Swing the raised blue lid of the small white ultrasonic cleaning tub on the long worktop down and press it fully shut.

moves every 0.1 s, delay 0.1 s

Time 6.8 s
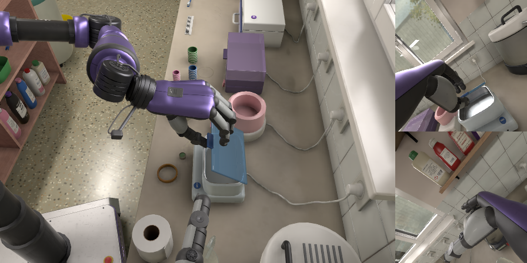C552 R517629292548517586583523449168t526482716i537682718m507683719r478684713l451681680e397705193 L505701392543590499410543501032t526448718i537389719m507389719r478388713l452384691e404685504

L485528499501500499500t500503500i500496500m500496500r500496500l500496500e491520506
L488526499501500500500l500498500e491519506
L490522500501500500500e492515505
L491518500e494510504
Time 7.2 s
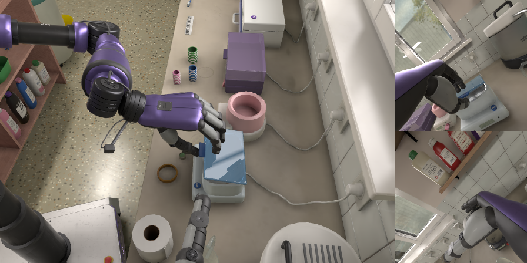C552 R517629292549517586583523448168t526482716i537682718m507683719r478684713l451681680e397705193 L500712392546589499411546501039t526451718i537386719m507385719r478384713l452381691e400693507

L491515500
L489512500
L489510500
L492507500
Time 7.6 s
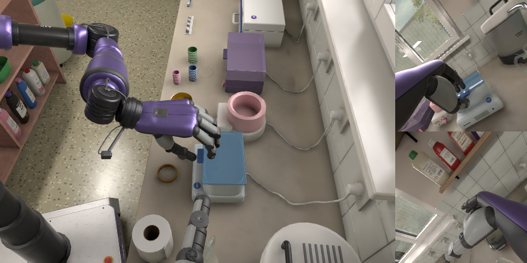C552 R517629292549517586583523449168t526482716i537682718m507683719r478684713l451681680e397705193 L496718393546589499411546501039t526451718i537386719m507385719r478384713l452381691e398696508

L495506499
L497507499m500503499
L498507500m500505499
L499507500m500506499
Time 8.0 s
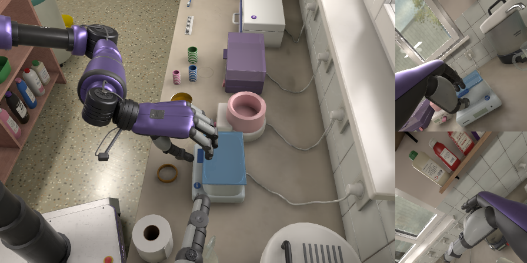C552 R517629292549517586583523448168t526482716i537682718m507683719r478684713l451681680e397705193 L495718393547588500412547502042t526451718i537385719m507381720r478384713l452381691e398697508

Lm500507499
Li500501500m500508499
Lm501509499
L499505500t500503500i500498500m501506499r500498500l500497500
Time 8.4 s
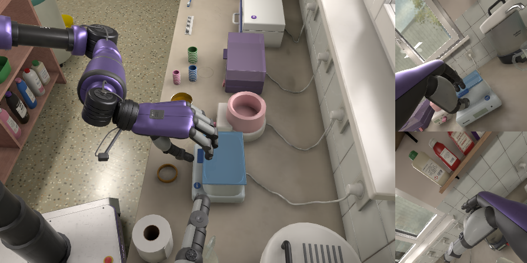C552 R517629292549517586583523448168t526482716i537682718m507683719r478684713l451681680e397705193 L495718392547588500412547502041t526451718i537385719m507382720r478384713l452381691e398697508

L497498500m501506498
L494489500t500505500i500495500m500504498r500495500l500495500
L491477500m500501499l500497500e504489503
L490466500500500502500t500503500i500496500m500494501r500496500l500497500e507482501
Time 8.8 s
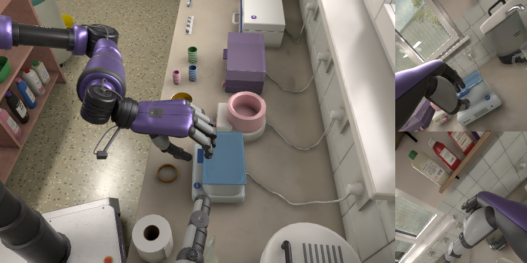C552 R517629292549517586583523448168t526482716i537682718m507683719r478684713l451681680e397705193 L493714393546589499411546502046t526456718i537381719m507386718r478380713l452376691e399695508

L489460499500500503500t500503500i500497500m500492501r500497500l500497500e509480499
L490459499t500503500i500497500m500493501r500497500l500496500e510478496
L492459499501500503500t501504500i500496500m500494500r500496500l500496500e510478496
L494462499501500503500t501504500m500496500l500496500e509480496
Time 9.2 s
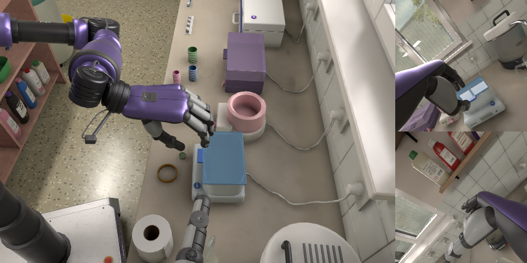C552 R517629292549517586583523448168t526482716i537682718m507683719r478684713l451681680e397705193 L490698393543590499410543502056t526459718i537377719m507377719r478375713l452372691e403686507

L495471499t500504500i500496500m500496500r500496500l500496500e507485496
L496480499t500503500e504490498
L498490499500500500500
hold
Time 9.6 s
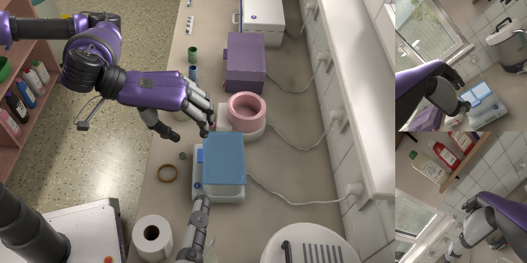C552 R517629292549517586583523448168t526482716i537682718m507683719r478684713l451681680e397705193 L488689393541591499409541502064t526463718i537373720m507373719r478372713l452368691e405680505

hold
hold
hold
hold
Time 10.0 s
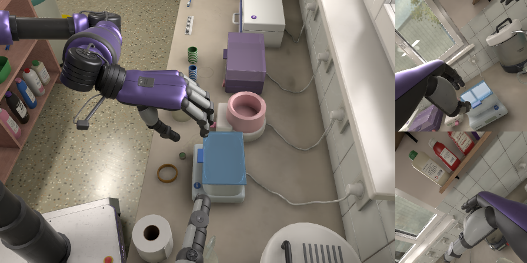C552 R517629292549517586583523448168t526482716i537682718m507683719r478684713l451681680e397705193 L488689393541591499409541502064t526463718i537373720m507373719r478372713l452368691e405680505

L497498499
hold
hold
L498499499
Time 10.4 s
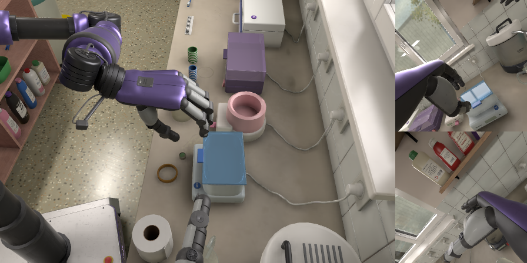C552 R517629292549517586583523448168t526482716i537682718m507683719r478684713l451681680e397705193 L488689393541591499409541502064t526463718i537373720m507373719r478372713l452368691e405680505

hold
hold
hold
hold
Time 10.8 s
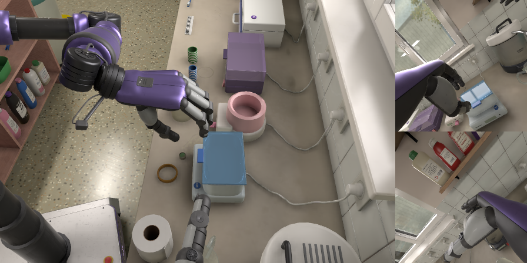C552 R517629292549517586583523448168t526482716i537682718m507683719r478684713l451681680e397705193 L488689392541591499409541502064t526463718i537373720m507373719r478372713l452368691e405680505

hold
hold
hold
hold
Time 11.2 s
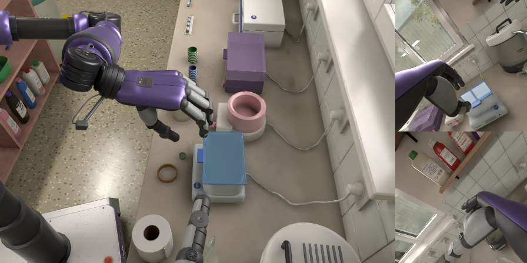C552 R517629292549517586583523448168t526482716i537682718m507683719r478684713l451681680e397705193 L488689392541591499409541502064t526463718i537373720m507373719r478372713l452368691e405680505

hold
hold
hold
hold
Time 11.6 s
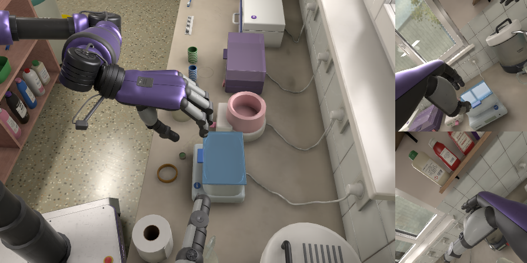C552 R517629292549517586583523448168t526482716i537682718m507683719r478684713l451681680e397705193 L488689392541591499409541502064t526463718i537373720m507373719r478372713l452368691e405680505

hold
hold
hold
hold
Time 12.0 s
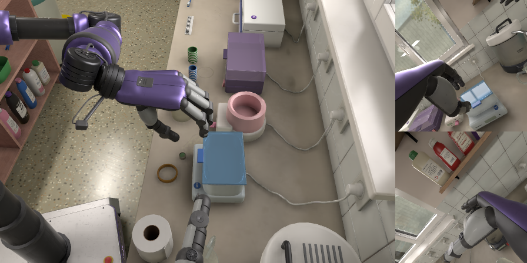C552 R517629292549517586583523448168t526482716i537682718m507683719r478684713l451681680e397705193 L488689392541591499409541502064t526463718i537373720m507373719r478372713l452368691e405680505

done
